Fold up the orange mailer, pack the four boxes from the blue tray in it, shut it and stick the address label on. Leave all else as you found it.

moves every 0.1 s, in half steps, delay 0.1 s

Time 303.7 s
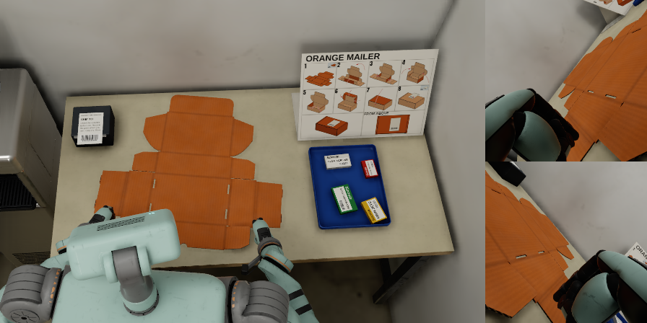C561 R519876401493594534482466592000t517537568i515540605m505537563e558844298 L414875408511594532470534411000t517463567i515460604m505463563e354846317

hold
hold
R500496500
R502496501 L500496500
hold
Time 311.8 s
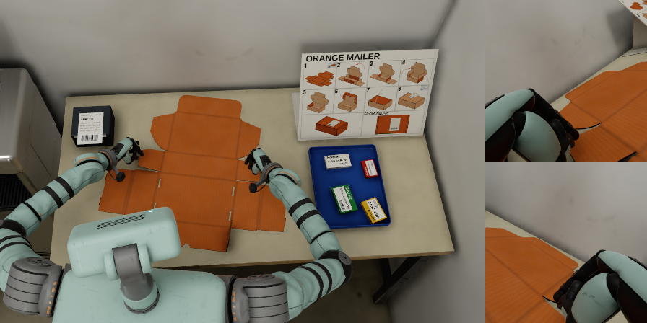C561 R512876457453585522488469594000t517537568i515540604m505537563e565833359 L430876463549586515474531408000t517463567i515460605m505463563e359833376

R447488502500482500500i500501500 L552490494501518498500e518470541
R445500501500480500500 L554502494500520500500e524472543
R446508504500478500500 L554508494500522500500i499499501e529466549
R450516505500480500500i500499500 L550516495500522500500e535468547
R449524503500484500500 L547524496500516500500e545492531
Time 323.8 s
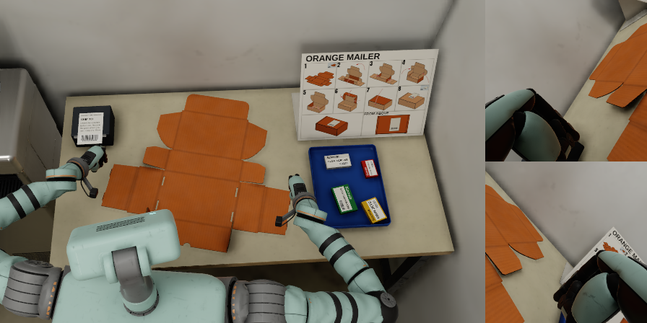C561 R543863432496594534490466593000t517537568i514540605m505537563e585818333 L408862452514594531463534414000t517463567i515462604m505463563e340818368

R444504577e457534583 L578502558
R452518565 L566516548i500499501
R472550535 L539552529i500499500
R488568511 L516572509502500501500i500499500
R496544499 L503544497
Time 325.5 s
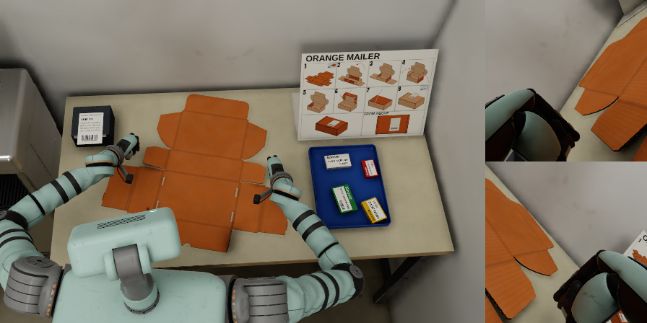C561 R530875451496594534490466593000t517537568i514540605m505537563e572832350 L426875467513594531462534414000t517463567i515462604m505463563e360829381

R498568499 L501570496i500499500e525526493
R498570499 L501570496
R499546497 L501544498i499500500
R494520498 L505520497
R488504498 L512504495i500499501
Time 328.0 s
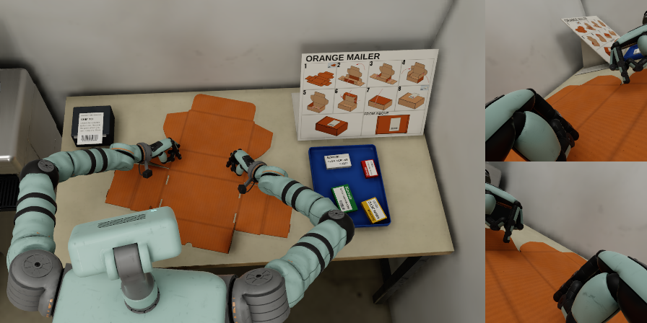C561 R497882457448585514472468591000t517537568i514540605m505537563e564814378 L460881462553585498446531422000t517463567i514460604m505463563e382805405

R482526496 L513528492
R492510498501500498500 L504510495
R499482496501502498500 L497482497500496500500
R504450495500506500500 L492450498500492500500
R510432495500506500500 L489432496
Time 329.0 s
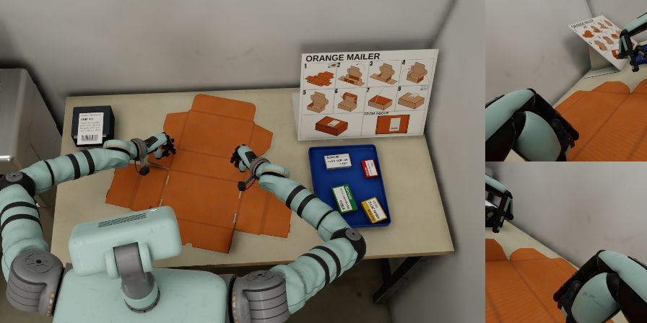C561 R503866452457588520477468592000t517537568i514540605m505537563e571818368 L453866460546589506450531419000t517463567i514460604m505463563e368809398

R583490443506516481500 L403488469512484516500
R586498441504516482500 L402498471510484516500
R587500444504516482500 L400502472510484516500
R587502444504516482500 L400502470510484516500
R585506443504516482500 L403506469510484516500
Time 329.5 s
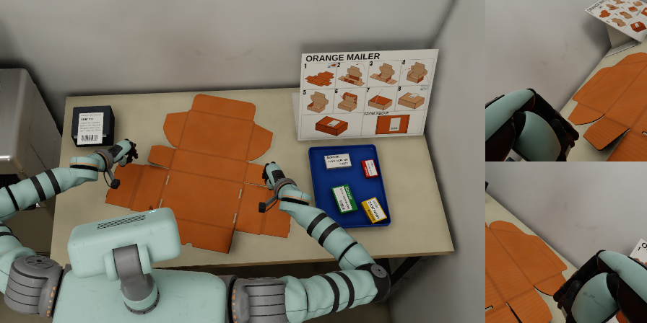C561 R527864437477593530486467593000t517537568i514540605m505537563e583817346 L425863453530593522458533415000t517463567i514460604m505463563e347814381

R584512441504516480500 L402512471510486516500
R574532446504512482500 L412534472508490513500
R563560453502506486500 L427560473507494513500
R542556467501502490500 L452554480503496509500
R517524485 L480524491
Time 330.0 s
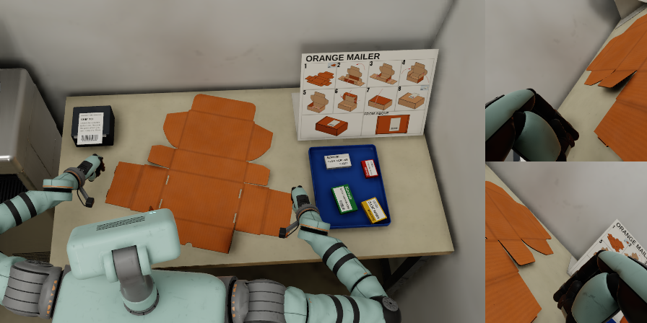C561 R548873423495594534490466593000t517537568i514540605m505537563e587816327 L401872446515594531462535414000t517463567i514460604m505463563e336816364

hold
hold
R499492496 L502490501
R505458491500504500500e515466500 L512458508500504500500e497466524
R506426494500506500500 L527428519500506500500
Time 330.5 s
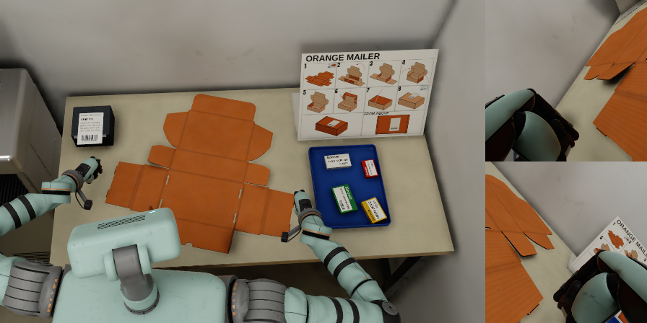C561 R549873422496594534490466593000t517537568i514540605m505537563e586817324 L401873446514594531462534414000t517463567i514460604m505463563e336817362

R487440527500506500500 L549438537500506500500
R464470562 L570466552
R451488581 L577486560
R449494582 L580496559
R448500578 L579502556
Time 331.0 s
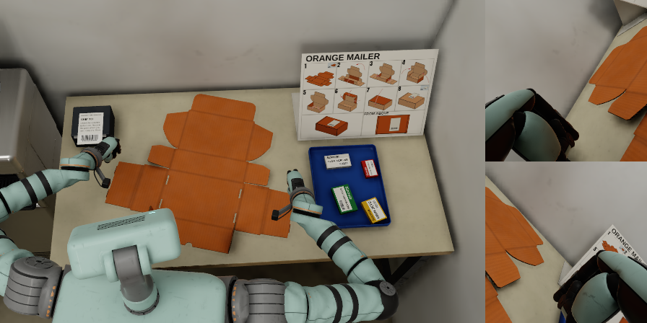C561 R542863436497594534494466594000t517537568i514540605m505537563e586815336 L417862459515594530459534415000t517463567i514460604m505463563e344813377

R453514569 L572512550
R470546543 L547544530502500501500
R486570517 L520572510
R496550501 L504552499e524528497
R499516496 L499518496
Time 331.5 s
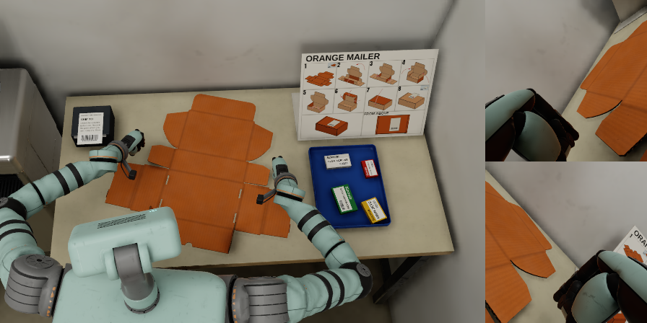C561 R534874449497594534493466594000t517537568i514540605m505537563e575827350 L431874468515594530459534415000t517463567i514460604m505463563e360822387

hold
hold
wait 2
R500498500
hold
hold
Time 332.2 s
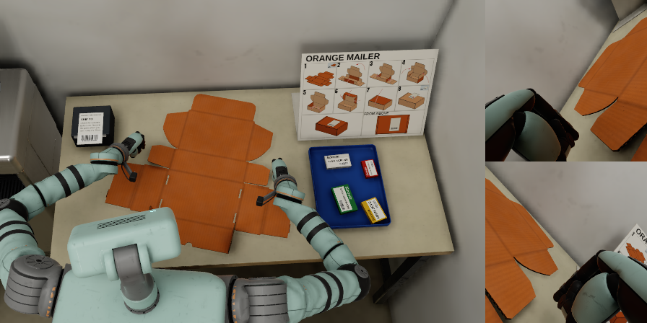C561 R534875449497594534493466594000t517537568i514540605m505537563e574829349 L430875468515594531459534415000t517463567i514460604m505463563e361823387

hold
R499540497 L500540500
R496580499e470538501 L503578499
R496568499 L501566498
R498536499 L501538498
R492512498 L506514495
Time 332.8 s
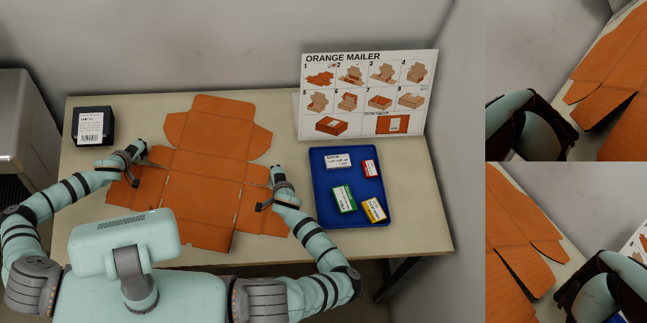C561 R534888449497594534493466594000t517537568i514540605m505537563e570834349 L431887468515594531459534415000t517463567i515460604m505463563e366830385

R486506498 L513502493
R482504503 L516498497
R482502505499500502500 L515498499499500497500
R487494502498500512500 L511488499495500490500
R487484500497498524500 L509478499490500480500
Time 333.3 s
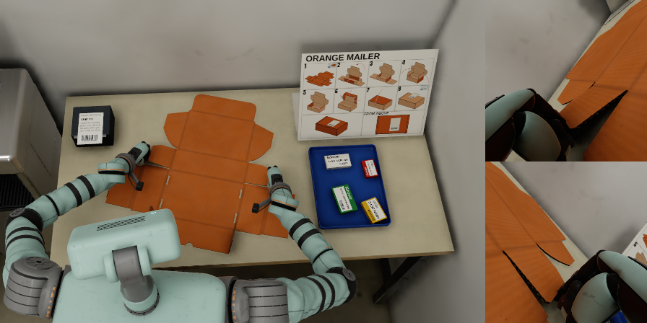C561 R531889449497594535494465594000t517537568i514540605m505537563e568836350 L433889468515594531460534415000t517463567i515461604m505463563e368832385

R491470501497498530500 L507470498488500473500
R491460501497500535500 L505464497487500469500
R487458500497498535500 L509460497485502468500i500498501
R483458501499496531500 L514458494486506472500
R477462505498490525500 L523462495488512477500
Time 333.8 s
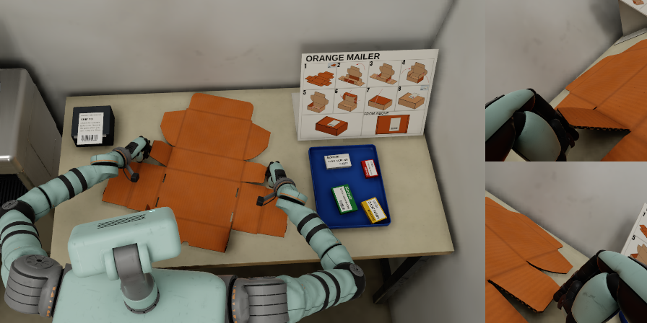C561 R528882450471590532502468595000t517537568i514540605m505537563e573830351 L437881467539590519468533411000t517463567i514460605m505463563e364825387

R470468507498484520500 L529468495491516482500
R462474509498482512500 L538474493495518490500i500501500
R453480508499480504500 L545482491497518497500
R449490507500480500500 L550492489498518499500
R447502508500482500500 L552500487500518500500
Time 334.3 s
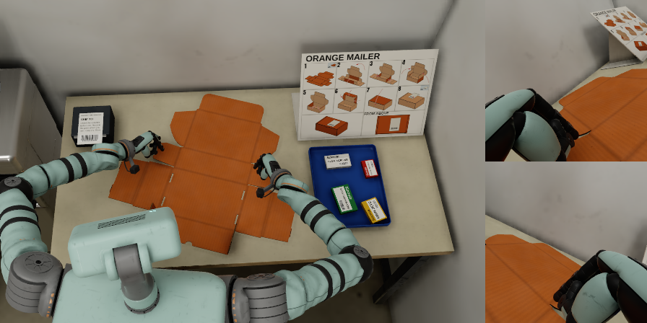C561 R518874452454585525494469595000t517537568i514540605m505537563e575821360 L447874466552585507460531414000t517463567i515460605m505463563e367811398

R447510508500480500500 L552508489499520502500
R449516509500478500500 L549516490499522502500
R451524510500482500500 L549524490500518500500
R453532508501490498500 L547534490500512500500
R463538505501496498500 L535538490
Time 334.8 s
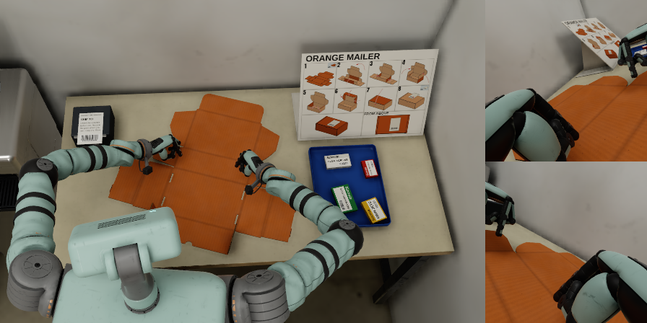C561 R504879455450585516477469592000t517537568i514540605m505537563e568815374 L461878463553585497445531423000t517463567i515460604m505463563e384804406

R475536500500498500500 L522536490
R486522498 L511522493
R497502497 L501504496
R503470497500504500500 L495472496500496500500
R508442496500508500500 L490442497500492500500
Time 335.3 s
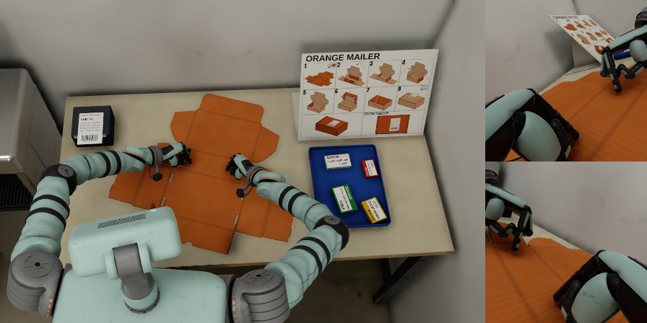C561 R498886456449585515475469591000t517537568i514540605m505537563e562820377 L466886462552585495443531424000t517463567i515460604m505463563e392810405

R511432493 L488430498
R514432490501502498500 L482430496502498501500
R529432476503506490500e540480467 L462432486506494506500
R547434456506512481500e548492440 L438436476512488514500
R566454445507516479500e548496427 L416454473514484517500
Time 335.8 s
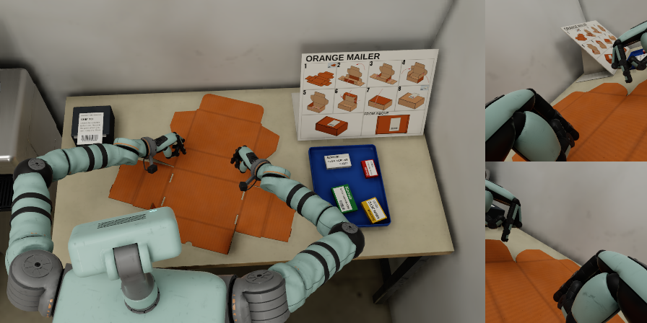C561 R503870454453586519479469593000t517537568i514540605m505537563e572816369 L461869462550587500447531421000t517463567i515460604m505463563e376804404

R578478441506518481500e545496424 L402478471512484516500e414520446
R583494438504516482500 L400494472512484516500e425510447
R586500441504516482500 L398500476510484516500e432508445
R586502441504516480500 L398502476510484516500e437504442
R585502439504516480500 L399502474510484516500
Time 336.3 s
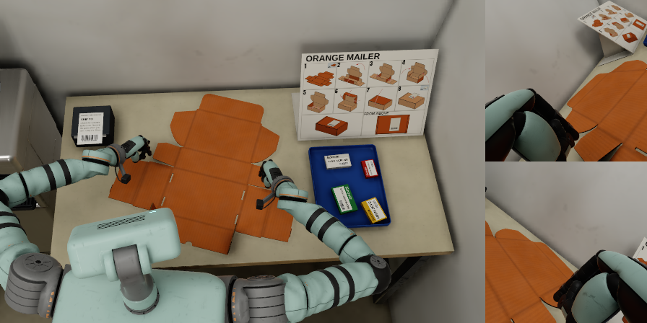C561 R525864439474592529488467594000t517537568i514540605m505537563e584813348 L435863456534592518454533417000t517463567i515460604m505463563e351809388

R583508438504516482500 L402506473510484516500
R580518439504514482500 L403518474510486514500
R569544447502510482500 L416544475508492513500
R554562454500506485500 L433562479505496512500
R532544472501502492500 L462544486504498508500
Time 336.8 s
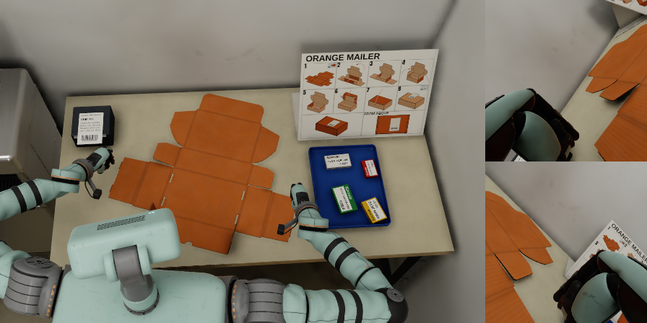C561 R547869423494594534494466594000t517537568i514540605m505537563e589810328 L408868449518594530460535415000t517463567i515460604m505463563e338811371

R511516491 L489514494501500503500
hold
hold
hold
hold
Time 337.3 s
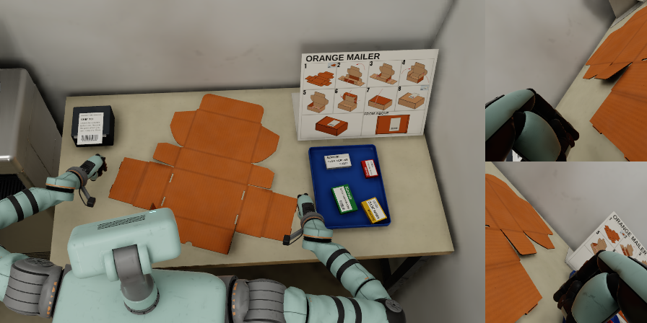C561 R552875420497594534493466594000t517537568i514540605m505537563e588813324 L404874448515594531459534415000t517463567i515460604m505463563e337813368

R499496497
R497496497
R499496497
hold
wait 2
Le502510494
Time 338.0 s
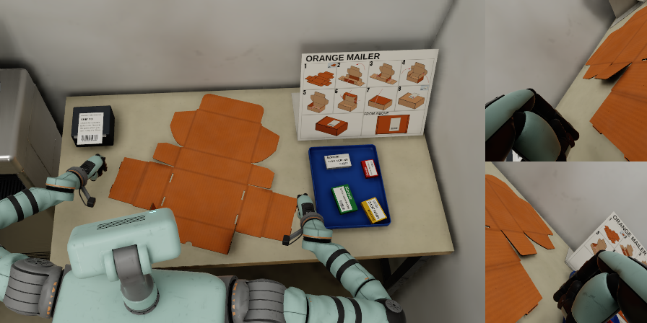C561 R551875420497594534493466594000t517537568i514540605m505537563e588813324 L404874448515594531459534415000t517463567i515460604m505463563e337813368

Le507534479
Le513554466
Le518564462
Le525570460
Le536574459
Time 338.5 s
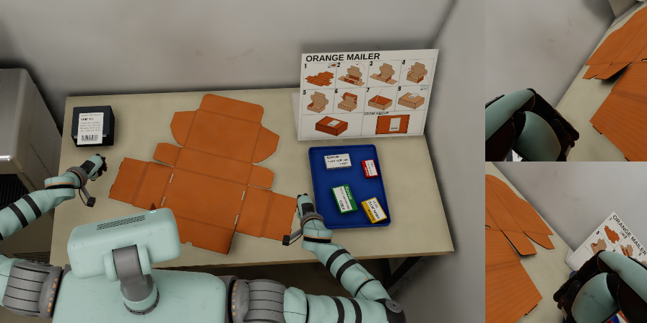C561 R551875420497594534493466594000t517537568i514540605m505537563e588813324 L404874448515594530459534415000t517463567i515460604m505463563e339823361

Le547576458
Le557576459
Le546552473
hold
hold
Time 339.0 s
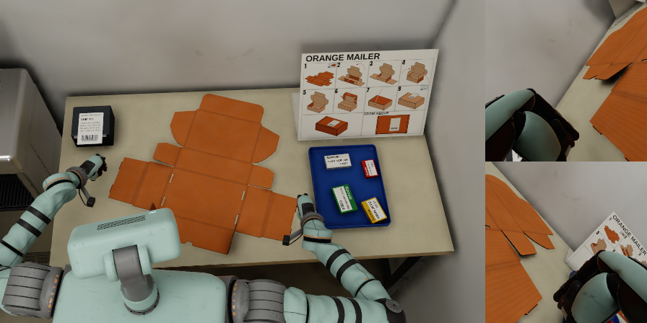C561 R551875420497594534493466594000t517537568i514540605m505537563e588813324 L403874448515594530459534415000t517463567i515460604m505463563e351841351

hold
hold
hold
Re487530481
Re474556464
Re465564464
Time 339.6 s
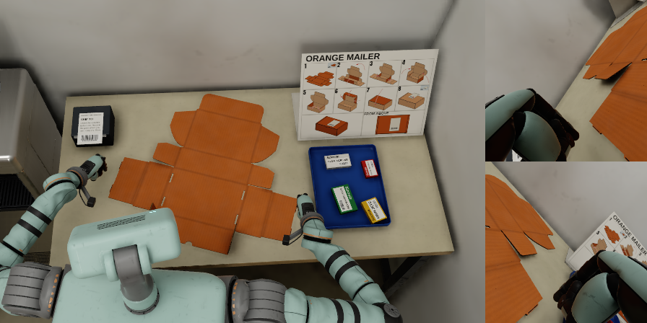C561 R551875420497594534493466594000t517537568i514540605m505537563e587815322 L403874448515594531459534415000t517463567i515460604m505463563e351842351

Re460566466
Re451570468
Re442572471
Re432574476
Re436564484
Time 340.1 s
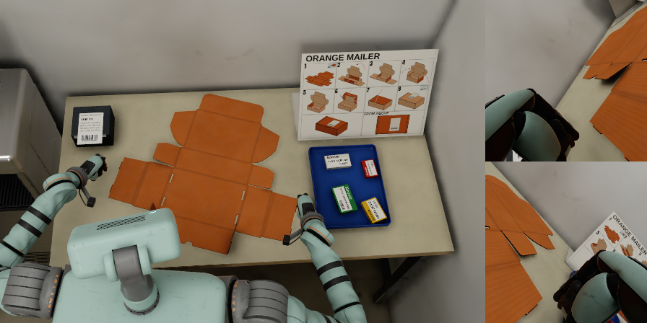C561 R551875420497594534493466594000t517537568i514540605m505537563e575833313 L403874448515594531459534415000t517463567i515460604m505463563e351842351

hold
hold
hold
R502520492500504500500 L508522509500502500500
R504542487501506498500 L513546519500506500500
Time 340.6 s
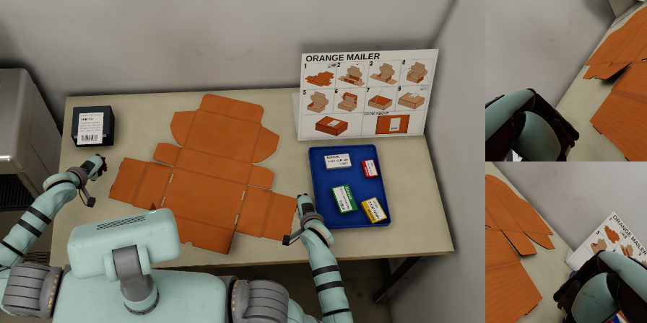C561 R551875420497594534494466594000t517537568i514540605m505537563e567841311 L404875448515594531459534415000t517463567i515460604m505463563e351842351

R504550487501506498500 L514554521502508501500
R502548486500506500500 L512550521502506501500
R501538490500504500500 L507540511500504500500
R499526496 L504526501
R491510501 L508508496
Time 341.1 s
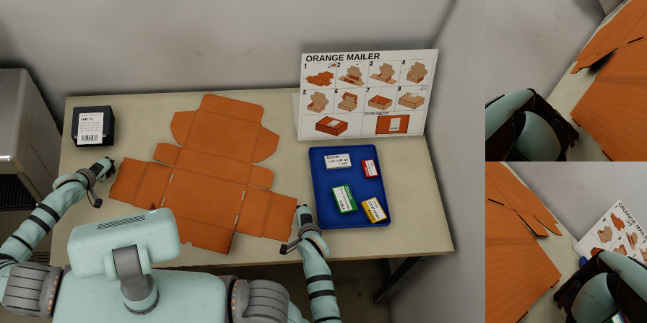C561 R552888417499594534498466594000t517537568i514540605m505537563e561845308 L407888453516594530455534418000t517463567i515460604m505463563e355843357

R484498505 L511498491
R482498517500494500500 L502498480500494500500
R481498527500486500500 L487498469500490500500
R481498532500484500500 L479498462500488500500
R479498533500484500500 L479498460500486500500
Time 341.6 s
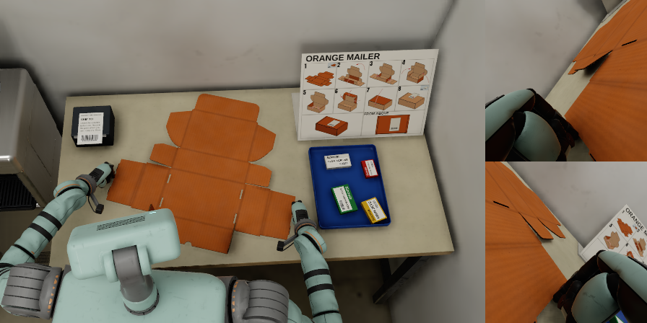C561 R548889421497594534492466594000t517537568i515538604m505537563e562846312 L406889448515594531459534416000t517463567i515460605m505463563e357846352

R476498534500482500500i499503501 L479498460500486500500
R478498531499484502500 L479498460501488498500
R494496519499490502500i499504502 L481498460501488498500i500498500
R506494506i499505502 L482498465500488500500
R494488500 L478496478i499498501
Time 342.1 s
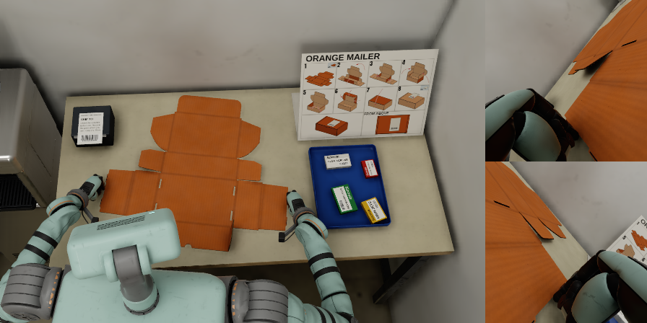C561 R546889429494594533481466592000t517537568i514540605m505537563e569841323 L400889438511594533469535411000t517463567i515461604m505463563e358850337

R471482497i500501500 L480492491500498500500
R460482500i500499500 L506488495
R460482502 L535482496i500501500
R460482502i500499500 L549478497i500501500
R460482500e468524500 L552478495
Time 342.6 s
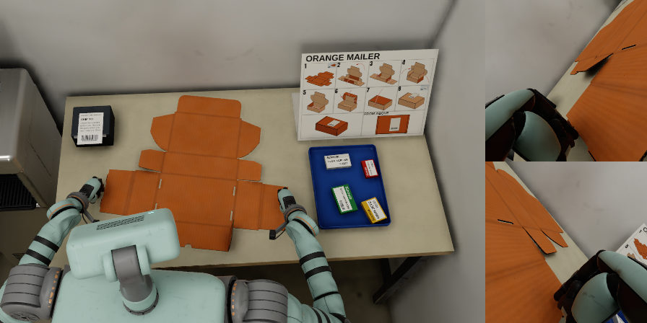C561 R537885429494594533481466592000t517537568i514541605m505537563e565845323 L402886436510594533471534411000t517463567i514459605m505463563e360851334

R460484500 L552478495
R458484499 L550480495
R458482501 L550480495
R462484501 L547480496
R477488499 L530486499
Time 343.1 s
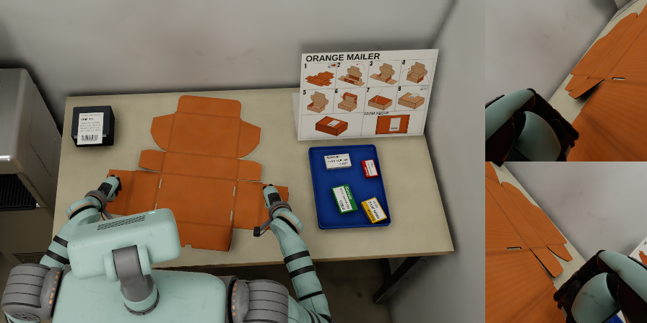C561 R526881430493594533481466592000t517537568i514541605m505537563e557850324 L416881435510594533471534411000t517463567i514460605m505463563e370856335

R492494499
hold
L499498497
R496498501 L499498504
R470500522500494500500 L504494535
R442502543500490500500 L510490568500502500500
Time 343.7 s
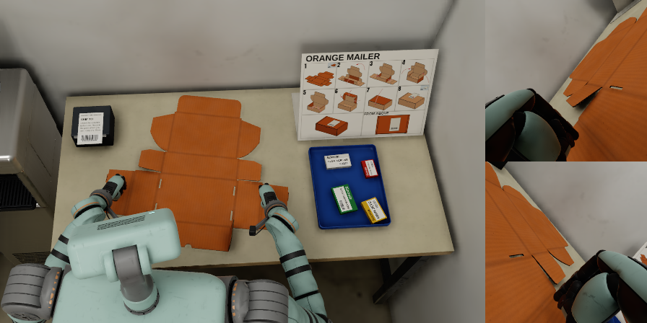C561 R524880430493594533481466592000t517537568i514541605m505537563e554852325 L418880436510594533471534411000t517463567i514460605m505463563e374857336

R431504553500488500500 L511488583500504500500
R428502555500488500500 L511486585500504500500
R429500551500488500500 L511486585500504500500
R430500549502488501500 L511484577
R430500549502486501500 L506488546502502501500
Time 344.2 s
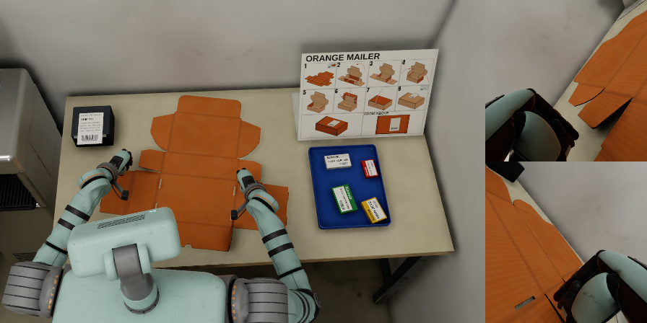C561 R506882444490594532471466589000t517537568i514541605m505537563e546853342 L422878458511594532468534411000t517463567i514460605m505463563e376853358

R432502550500488500500
R440514544500490500500
R449524536502490501500
R471528520 L501496498
R492524504
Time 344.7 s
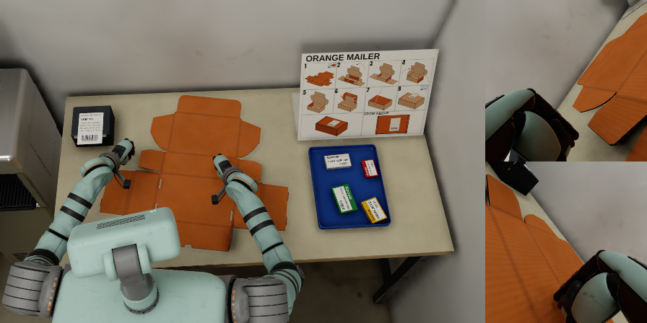C561 R488886457486594531461466585000t517537568i514541605m505537563e537851358 L422877464511594532467534412000t517463567i514460605m505463563e377851364

R501512498500500500500
R503512497
hold
hold
Ri500499500
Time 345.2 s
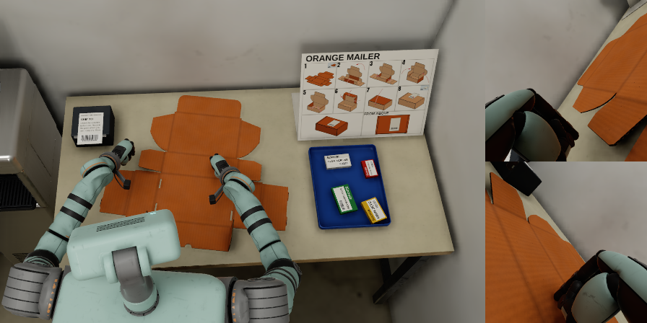C561 R487888458486594532461465585000t517537568i514541605m505537563e535850360 L423877463511594533467534412000t517463567i514460605m505463563e377851364

hold
Ri500499500 L502498501
hold
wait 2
L500516500498500493500
L502536501495500488500
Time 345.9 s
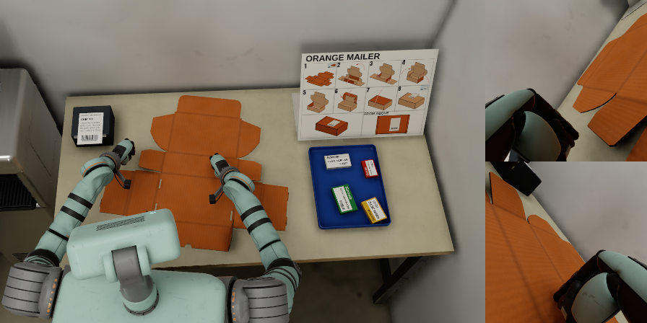C561 R487888458486594532461465585000t517537568i514540605m505537563e535850360 L423878464512594532468535412000t517463567i514460605m505463563e377851364

L504544501495500484500
Ri500501500 L506540500493500481500
L511522499493500481500
L515500499493500481500
Ri500499500 L518482497495500484500
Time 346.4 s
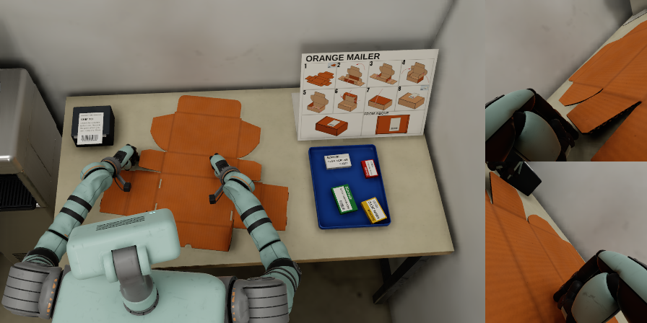C561 R487888458486594532461465585000t517537568i515540604m505537563e535850360 L425887464528592527473534410000t517463567i514460605m505463563e377850364

Ri501500500 L517470499494500486500
Ri500501500 L517464499492502481500
Ri500501500 L520464498491506476500
Ri499502501 L525466500492510479500
L532468500495516484500
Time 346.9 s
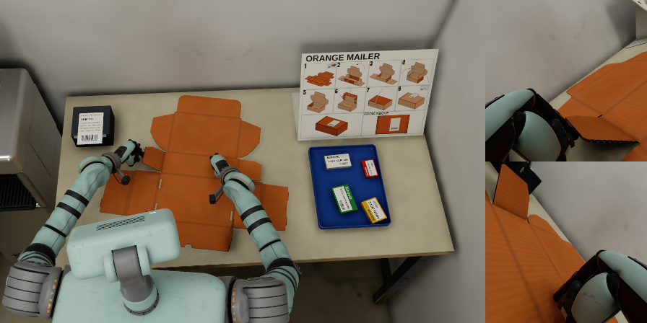C561 R487888458486594532461465585000t517537568i515540604m505537563e535850360 L431879463545587519477532408000t517463567i514460605m505463563e375849367

L540472498496518492500
Ri500501500 L549478497499518497500
L554490496500520500500
Ri500502500 L554502496500520500500
L551510497498520499500e532492525
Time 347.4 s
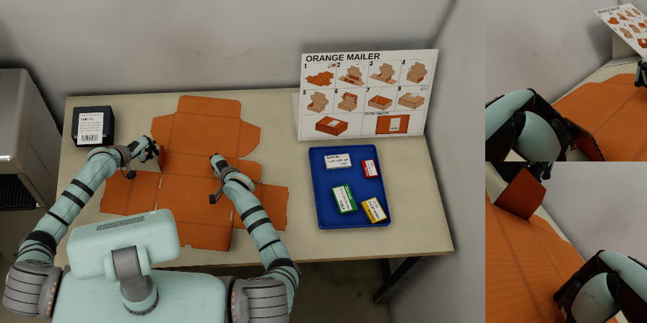C561 R487888458486594532461465585000t517537568i514540604m505537563e535850360 L443874462551585509463532413000t517463567i514460605m505463563e376844374

L551518497500520500500
L552528495500516500500
L547536496500512500500
L537538497
Ri499503501 L524538497
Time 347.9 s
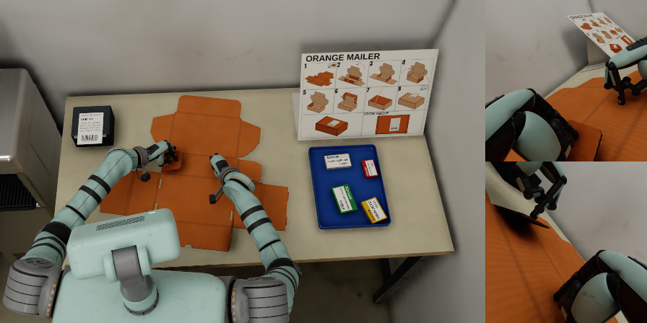C561 R487888458486594532461465585000t517537568i515540604m505537563e535850360 L457882461553585501450532419000t517463567i514460605m505463563e386843380

L511524497
Ri499503500 L503506499
Ri500501500 L496476499499496502500
Ri500501500 L494446500499492502500
Ri499503500 L489432501
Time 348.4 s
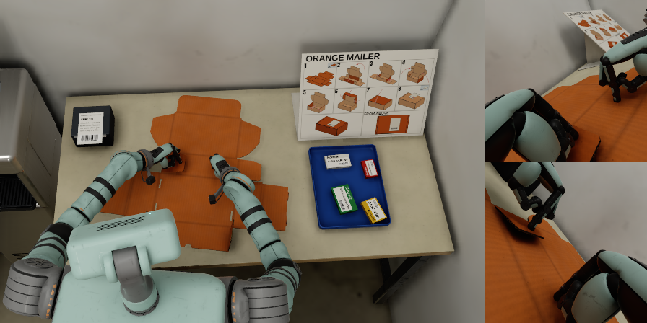C561 R487888458486594532461465585000t517537568i514540604m505537563e535850360 L459882461552585502452531418000t517463567i514460605m505463563e388843380

L487436500
Ri499504501 L499452496506498508500
Ri499505501 L511468491514494517500
L517482493516494522500
Ri499506501 L519494493516494522500
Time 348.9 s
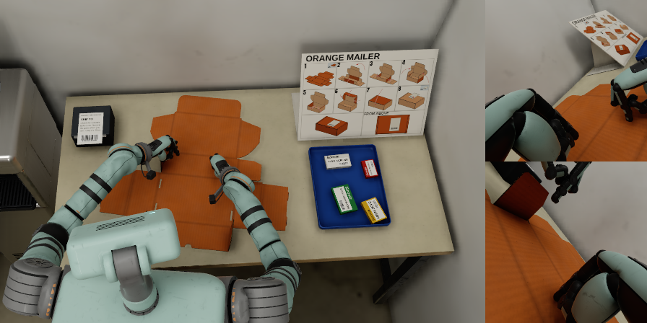C561 R487888458486594532461465585000t517537568i514540605m505537563e535850360 L458870460544589510453533418000t517463567i514460605m505463563e383843379

Ri499506501 L518514495518496523500
Ri499506501 L519534500517498524500
Ri499507501 L521546500516500524500
L519548500516500522500
L511528499510500514500
